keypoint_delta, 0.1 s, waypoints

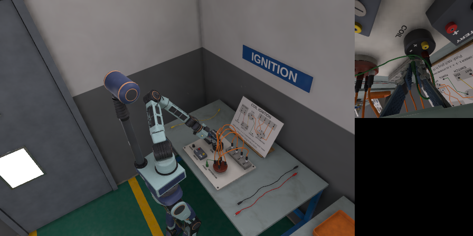R 112 1411 1325, 66 74 -13, 19 1 98, 11. Base. Camera 1518, -9 65 76, 99 14 0

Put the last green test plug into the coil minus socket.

R500512500502500511498500489 B500500500
